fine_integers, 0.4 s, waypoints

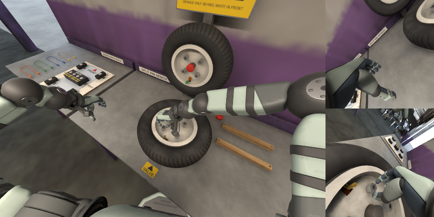R 452 63 123, 0 -1 -100, 40 92 -1, 11, tips 5 23 104, 15 54 104, 5 37 53, -9 36 47. L 432 362 198, -1 1 -100, -100 6 1, 70, tips 13 2 105, 18 -81 105, 3 -81 105, -10 -81 102. Base. Camera 131 15 635, 64 10 -76, 16 -99 0
45183,6290,12262,6381,30696,-115,1058,498,2262,10355,1489,5425,10431,521,3734,5313,-854,3571,4713,43180,36241,19774,-21527,22876,135,7040,1255,238,10470,1787,-8056,10499,323,-8067,10534,-1046,-8104,10230,0,0,0

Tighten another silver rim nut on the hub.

51082,3563,13958,3545,31137,-124,2213,1192,1562,10385,1299,6320,10488,521,3657,6120,-849,3381,5446,43166,36234,19781,-21530,22879,146,6986,1250,226,10472,1779,-7986,10576,330,-8010,10524,-1050,-8099,10234,-1,4,-3
